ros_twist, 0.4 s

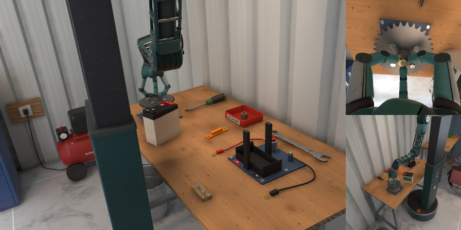R 98 449 94, 0 0 -100, -26 -97 0, 24, tips 0 -20 136, 18 10 137, -17 10 136. Base. Camera -140 -801 573, 21 89 -41, 95 -28 -11

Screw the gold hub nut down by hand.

twist: {linear: {x: -0.001, y: 0.000, z: -0.001}, angular: {x: 0.00, y: 0.00, z: 0.00}}
gripper: {position: 0.020}
thumb: {thumb_x: 0.000, thumb_y: 0.007, thumb_z: 0.003}
index: {index_x: -0.006, index_y: -0.005, index_z: 0.000}
middle: {middle_x: 0.006, middle_y: -0.001, middle_z: 0.003}
cmd_vel: {linear: {x: 0.000, y: 0.000}, angular: {z: 0.000}}
